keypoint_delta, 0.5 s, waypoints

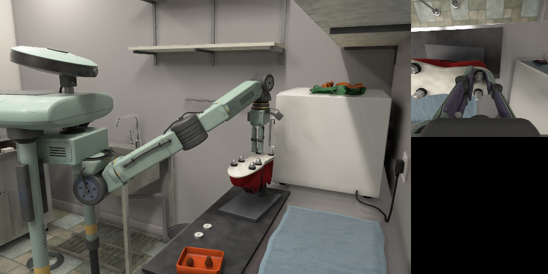R 208 289 1178, 0 100 0, 48 0 88, 24. Base. Camera 1406, 0 21 98, 100 0 0

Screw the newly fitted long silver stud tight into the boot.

R500500500544500501457500500 B500500500
